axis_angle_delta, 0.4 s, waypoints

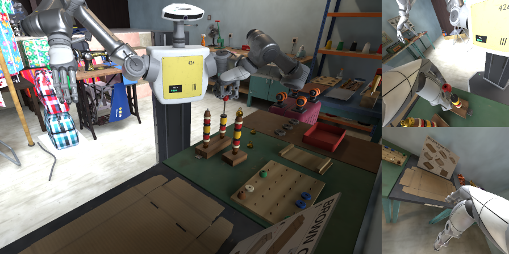R 424 -473 1079, 0 0 -100, 100 0 0, 104, tips 9 -10 133, 25 112 135, 7 113 135, -11 113 131. L 456 67 1013, -22 7 -97, 31 95 0, 10, tips 17 -32 122, 18 -69 124, 7 -47 73, -11 -44 64. Base. Camera 1205 -360 1305, -84 31 -44, 34 94 1

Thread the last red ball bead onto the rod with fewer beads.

right position: 0.0 0.0 0.0; rotation: -0.58 -0.81 -0.04 0.1; thumb: 0.0 0.0 0.0
left position: 0.0 0.0 -0.9; gripper: 0.0; thumb: -0.1 -0.3 -0.1; index: 0.0 0.3 -0.2; middle: 0.0 0.0 0.0; ring: 0.0 0.0 0.0
base: 0.0 0.0 0.0
